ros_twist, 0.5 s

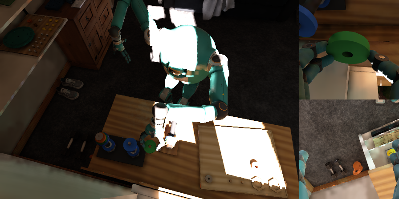R 225 -435 190, -1 -1 -100, 0 100 -1, 126, tips 0 -75 146, 12 74 147, -12 74 147. L 683 161 298, 49 8 -87, -28 96 -6, 54, tips 0 36 145, 12 -39 147, -12 -32 146. Base. Camera 835 304 1181, -37 -30 -88, -57 82 -4

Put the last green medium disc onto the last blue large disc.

right_twist: {linear: {x: 0.000, y: 0.000, z: 0.000}, angular: {x: 0.00, y: 0.00, z: 0.00}}
right_gripper: {position: 0.126}
right_thumb: {thumb_x: 0.000, thumb_y: 0.000, thumb_z: 0.000}
right_index: {index_x: 0.000, index_y: 0.000, index_z: 0.000}
right_middle: {middle_x: 0.000, middle_y: 0.000, middle_z: 0.000}
left_twist: {linear: {x: 0.074, y: -0.189, z: 0.068}, angular: {x: 0.00, y: 0.00, z: -0.19}}
left_gripper: {position: 0.040}
left_thumb: {thumb_x: 0.000, thumb_y: 0.000, thumb_z: 0.000}
left_index: {index_x: 0.000, index_y: 0.000, index_z: 0.000}
left_middle: {middle_x: 0.000, middle_y: 0.000, middle_z: 0.000}
cmd_vel: {linear: {x: 0.000, y: 0.000}, angular: {z: 0.000}}
